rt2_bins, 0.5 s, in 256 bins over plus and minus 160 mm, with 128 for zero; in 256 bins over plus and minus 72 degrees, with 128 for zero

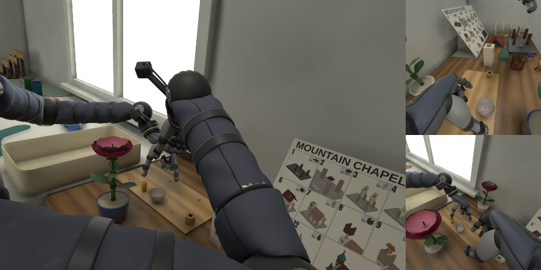R 432 39 252, -26 37 -89, 82 58 0, 18, tips 15 23 124, 15 70 126, 6 44 74, -10 40 66, -21 39 59. L 501 199 86, -29 -37 -88, -78 63 0, 61, tips 15 5 124, 15 -98 126, 6 -44 74, -10 -40 66, -21 -39 60. Camera 200 -467 503, 52 78 -35, 85 -52 11

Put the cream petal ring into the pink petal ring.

0 128 128 128 128 128 128 205 128 128 128 128 128 128 128 128 128 128 128 128 128 128 128 121 119 98 129 128 128 138 128 118 128 128 138 128 127 128 128 128 128 128 129 128 128
